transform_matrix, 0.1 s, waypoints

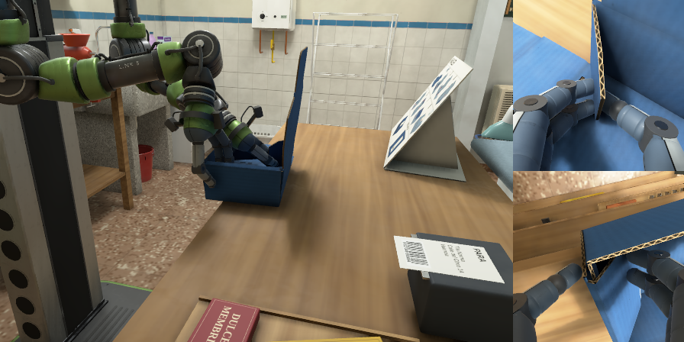R 464 -117 915, 20 14 -97, 8 98 16, 43, tips 0 -25 143, 12 35 146, -12 35 147. L 539 77 885, 62 45 -64, 56 -83 -3, 0, tips 0 5 144, 12 -10 146, -12 -9 146. Base. Camera 715 -779 1206, -23 90 -37, 97 25 3
right matrix: -0.977 0.082 0.198 0.464 0.111 0.984 0.137 -0.117 -0.183 0.155 -0.971 0.915; gripper: 0.043; thumb: 0.000 -0.025 0.143; index: 0.012 0.035 0.146; middle: -0.012 0.035 0.147
left matrix: 0.547 0.558 0.624 0.539 0.336 -0.829 0.447 0.077 0.767 -0.035 -0.641 0.885; gripper: 0.000; thumb: 0.000 0.005 0.144; index: 0.012 -0.010 0.146; middle: -0.012 -0.009 0.146
base: 0.000 0.000 0.000

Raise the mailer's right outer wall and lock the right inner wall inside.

right matrix: -0.882 0.350 0.315 0.448 0.412 0.899 0.152 -0.115 -0.230 0.264 -0.937 0.913; gripper: 0.042; index: 0.012 0.034 0.146; middle: -0.012 0.033 0.147
left matrix: 0.562 0.562 0.607 0.538 0.342 -0.826 0.448 0.080 0.753 -0.044 -0.657 0.868; thumb: 0.000 -0.017 0.131; index: 0.012 0.010 0.137; middle: -0.012 0.011 0.137
